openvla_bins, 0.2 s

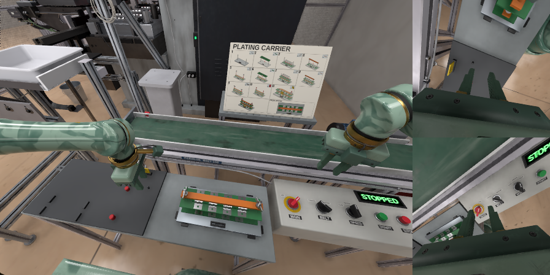R 360 89 444, 0 69 72, 88 35 -33, 31. L -213 143 496, 1 70 72, 0 72 -70, 31. Base. Head 9 46. Camera 1374, 0 -70 -72

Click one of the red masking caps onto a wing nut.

128 128 128 128 128 128 71 116 130 134 128 94 92 73 128 128 128 128 128
